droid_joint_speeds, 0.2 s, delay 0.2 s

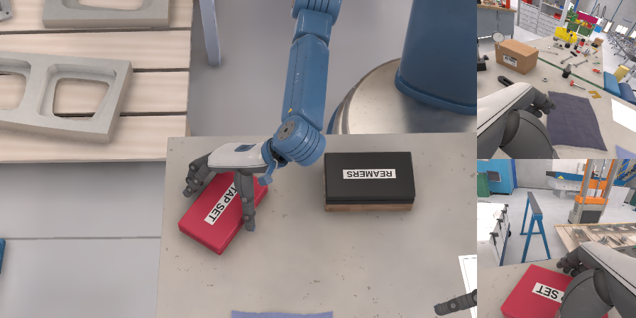R joints 11 8 -17 95 -34 -96 119, 719 -323 38, 46 -8 -89, -16 -99 0, 136, tips 21 -16 175, 30 149 177, 6 149 178, -18 150 173, -40 147 146. L joints 19 29 -26 102 0 -66 115, 841 265 167, 61 -45 -65, -47 -87 16, 136, tips 21 15 175, 30 -148 177, 6 -149 178, -18 -150 173, -40 -147 146. Torso joints 485. Camera 1382 126 1629, -43 -25 -87, -42 91 -5

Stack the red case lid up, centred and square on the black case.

[-0.02, 0.00, 0.00, 0.02, 0.00, 0.00, 0.00, 0.00, 0.000, 0.000, 0.000, 0.000, 0.000, 0.000, 0.000, 0.000, 0.000, 0.000, 0.000, 0.000, 0.000, 0.000, 0.000, 0.00, 0.00, 0.00, 0.00, 0.00, 0.00, 0.00, 0.00, 0.000, 0.000, 0.000, 0.000, 0.000, 0.000, 0.000, 0.000, 0.000, 0.000, 0.000, 0.000, 0.000, 0.000, 0.000, 0.000]
